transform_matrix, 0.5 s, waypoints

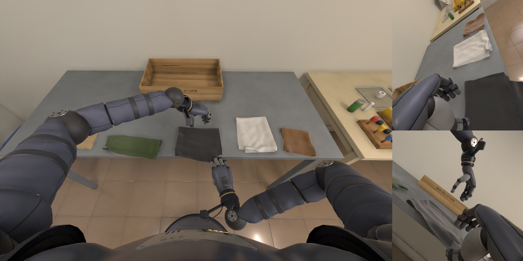R 378 -73 47, 66 14 -74, 72 16 67, 48, tips 15 15 124, 21 78 126, 4 79 125, -13 80 122, -27 81 109. L 565 -13 133, 4 4 -100, -42 91 2, 50, tips 15 -14 125, 21 -79 126, 4 -79 125, -13 -79 122, -28 -81 109. Base. Head 0 55. Camera 122 0 707, 57 0 -82, 0 -100 0
right matrix: -0.214 0.721 0.659 0.378 0.977 0.158 0.144 -0.073 0.000 0.674 -0.738 0.047; gripper: 0.048; thumb: 0.015 0.015 0.124; index: 0.021 0.078 0.126; middle: 0.004 0.079 0.125; ring: -0.013 0.080 0.122; little: -0.027 0.081 0.109
left matrix: -0.906 -0.422 0.042 0.565 -0.420 0.907 0.045 -0.013 -0.057 0.023 -0.998 0.133; gripper: 0.050; thumb: 0.015 -0.014 0.125; index: 0.021 -0.079 0.126; middle: 0.004 -0.079 0.125; ring: -0.013 -0.079 0.122; little: -0.028 -0.081 0.109
base: 0.000 0.000 0.000
head: 0.001 0.960

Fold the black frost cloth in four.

right matrix: -0.154 0.619 0.770 0.390 0.988 0.099 0.118 -0.076 -0.004 0.779 -0.627 0.022; gripper: 0.044; thumb: 0.015 0.019 0.124; index: 0.021 0.076 0.126; middle: 0.004 0.078 0.125; ring: -0.013 0.078 0.122; little: -0.027 0.080 0.109
left matrix: -0.987 -0.159 0.036 0.543 -0.153 0.979 0.133 -0.075 -0.056 0.125 -0.991 0.080; thumb: 0.015 -0.015 0.125; index: 0.021 -0.078 0.126; middle: 0.004 -0.078 0.125
head: 0.001 0.962
